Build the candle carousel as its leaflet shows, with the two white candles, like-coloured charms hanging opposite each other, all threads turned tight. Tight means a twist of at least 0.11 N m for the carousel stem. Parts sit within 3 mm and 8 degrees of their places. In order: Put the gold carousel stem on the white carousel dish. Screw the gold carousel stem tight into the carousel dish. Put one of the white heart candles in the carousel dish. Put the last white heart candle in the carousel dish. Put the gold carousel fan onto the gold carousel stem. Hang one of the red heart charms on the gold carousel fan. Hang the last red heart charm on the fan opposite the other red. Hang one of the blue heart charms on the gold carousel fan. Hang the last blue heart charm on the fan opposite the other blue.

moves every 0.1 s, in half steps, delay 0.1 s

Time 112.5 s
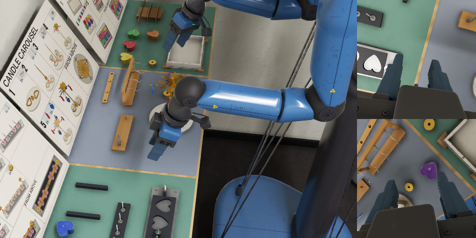C545 R502750583462592503566525571060e604704576 L489755474462592502504500600040e591704470

done
